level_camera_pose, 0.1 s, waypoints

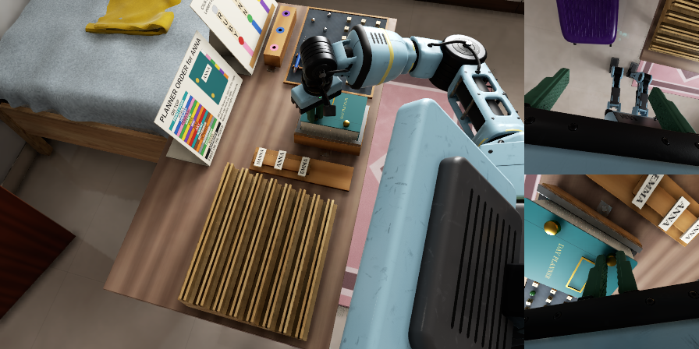R 55 923 614, 0 100 -1, -88 -1 -48, 14. L -34 648 -67, 0 100 0, 28 0 96, 110. Base. Camera 1036, -8 89 44, 100 9 0
R514731404500600499412499452014 L491662233500600500528500596110 B500500500

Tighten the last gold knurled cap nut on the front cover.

R514731404499600498400499503000
